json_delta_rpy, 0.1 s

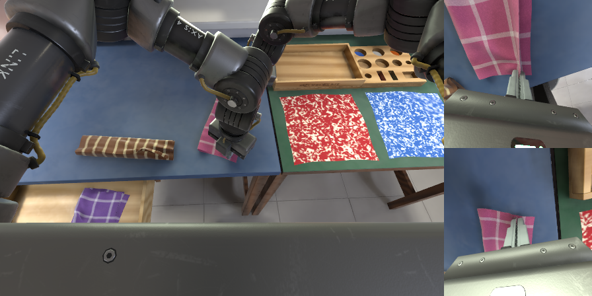R 617 -83 805, 16 15 -98, 1 -99 -15, 2. L 392 -17 806, 3 7 -100, -61 -79 -7, 2. Base. Head 0 62. Camera 115 0 1358, 47 0 -88, 0 -100 0

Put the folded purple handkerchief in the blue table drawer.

{"right": {"position": {"x": -0.5, "y": -0.4, "z": -0.6}, "grip": 0.00}, "left": {"position": {"x": -0.4, "y": -0.2, "z": -0.3}, "grip": 0.00}}
